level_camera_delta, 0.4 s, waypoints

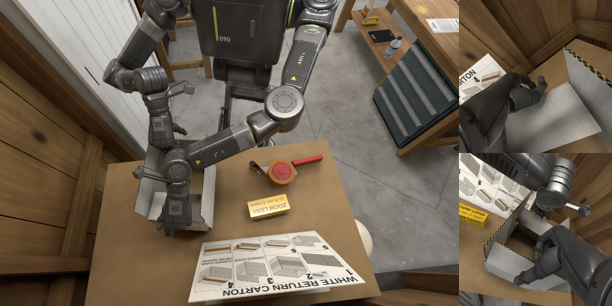R -194 614 333, 13 99 -2, -4 -1 -100, 32, tips 28 -14 122, 19 32 98, 5 36 72, -10 33 67, -20 34 62. L -200 694 121, -14 99 0, 3 0 100, 0, tips 55 -74 94, 21 -78 125, 6 -35 72, -9 -33 67, -20 -34 62. Base. Camera 874, -4 89 45, 100 4 0

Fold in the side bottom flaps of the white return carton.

R499496502500500500498t499506501i500499497m500500500r500500499l501500500 L500500500500500500501t498500501i500500500m500499500r500500499l500500500 B500500500
